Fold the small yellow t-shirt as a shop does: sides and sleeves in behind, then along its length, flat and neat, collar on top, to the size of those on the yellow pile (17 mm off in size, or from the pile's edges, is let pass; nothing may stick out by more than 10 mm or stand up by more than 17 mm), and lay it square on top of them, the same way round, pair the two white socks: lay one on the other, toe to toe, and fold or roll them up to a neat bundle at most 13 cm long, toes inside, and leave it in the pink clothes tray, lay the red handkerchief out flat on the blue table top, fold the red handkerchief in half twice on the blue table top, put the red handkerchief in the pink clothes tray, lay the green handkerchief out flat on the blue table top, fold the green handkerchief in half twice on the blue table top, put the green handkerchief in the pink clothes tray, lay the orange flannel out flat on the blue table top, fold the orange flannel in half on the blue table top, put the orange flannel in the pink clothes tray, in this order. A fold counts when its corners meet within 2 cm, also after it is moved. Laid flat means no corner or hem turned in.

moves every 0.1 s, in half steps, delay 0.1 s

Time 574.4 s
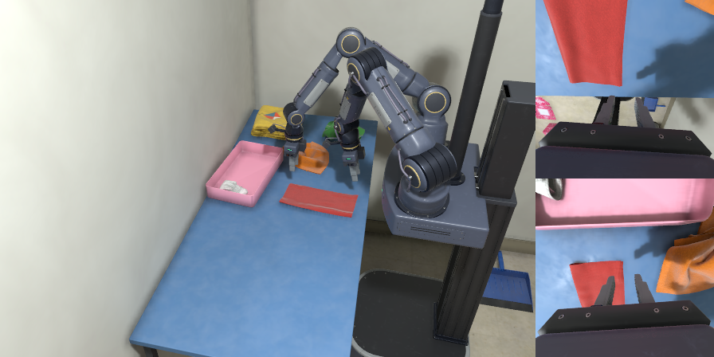C538 R521776620501600500529500596035e568655630 L577776600520598493534500594035e570649566

R538490494500472500503 L482492458504522506503
R544490494500468500500 L480492453504526506500
R547488493500466500500 L482494452504528506500
R549490491500466500500 L482496452504530508500
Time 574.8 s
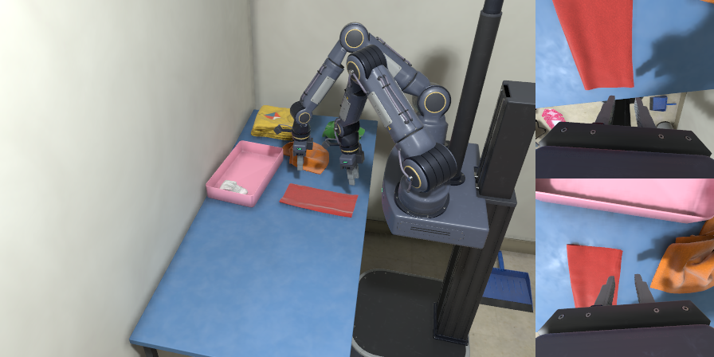C538 R529774619500600500509500600038e572650632 L573774591516598493550498587035e568646561

R545492492500468500500 L485496457504528508500e489488475
R529494495500480500500 L491496472501518503500e475498473
R511498498 Le465506473
Le460512476
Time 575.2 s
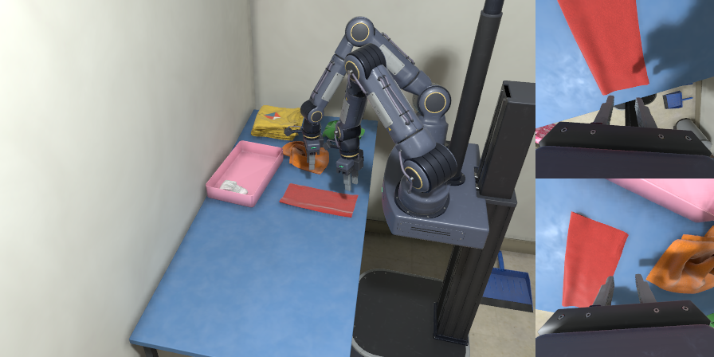C538 R536773618500600500490500600038e575648633 L570774584512599493563498578038e564645555

Le456516475
Le455520472
Le455522470
R514496496500490500500 L498498489501508503500e467514472
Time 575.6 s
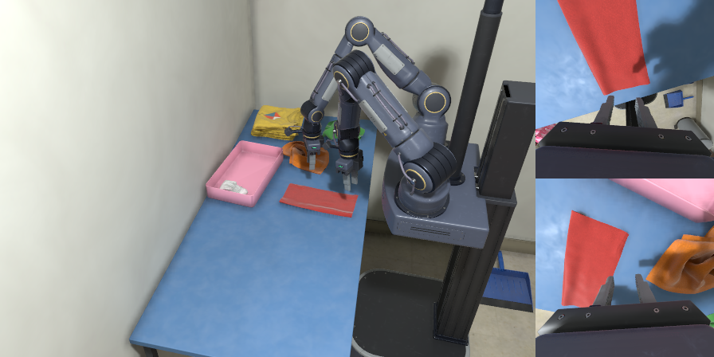C538 R536773618500600500491500600038e575648633 L570774584512599492563499578038e555648550

R532494492500476500500 L492498474504520506500e485498476
R544496488500468500500 L490498467506528506500
R545498486500466500500 L490498467504530506500
R544498488500466500500 L491500470504532506500
